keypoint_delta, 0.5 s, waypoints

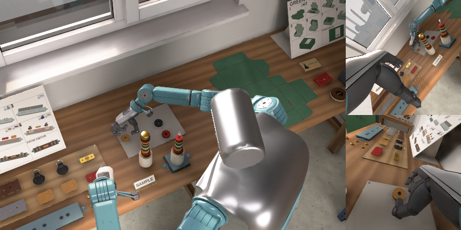R -142 1530 991, 6 93 -36, -99 1 -15, 28, tips 16 17 107, 16 77 107, 6 44 74. L -151 1204 574, 0 100 0, 22 0 -97, 96, tips 15 12 123, 21 -106 124, 4 -106 125. Base. Camera 1558, 3 81 59, 100 -4 0

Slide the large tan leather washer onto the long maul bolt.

R499524499503502501494501500t500500500i500500500m500500500 L500500500 B500500500
